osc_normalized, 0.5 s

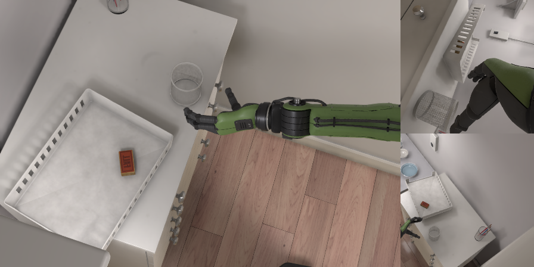R 488 -444 121, 66 -62 -42, 67 74 -3, 96, tips 15 -12 123, 21 106 124, 4 106 125, -13 107 122. Camera 493 101 1285, 0 -37 -93, -98 -18 7

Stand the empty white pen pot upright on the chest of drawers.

[-0.003, 0.004, 0.004, 0.000, 0.000, 0.000, -1.00, 0.000, 0.000, 0.000, 0.000, 0.000, 0.000, 0.000, 0.000, 0.000, 0.000, 0.000, 0.000]
